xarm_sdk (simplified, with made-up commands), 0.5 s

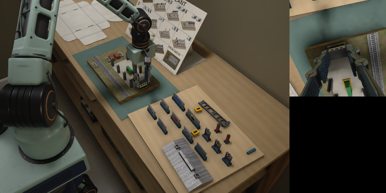R 468 197 68, 0 0 -100, -100 2 0, 36. Base. Camera 22 -524 871, 37 58 -73, 83 -55 -2
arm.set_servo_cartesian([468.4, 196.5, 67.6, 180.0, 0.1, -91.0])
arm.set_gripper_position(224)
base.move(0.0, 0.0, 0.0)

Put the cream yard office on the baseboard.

arm.set_servo_cartesian([469.3, 196.8, 63.5, 180.0, 0.1, -91.0])
arm.set_gripper_position(3)
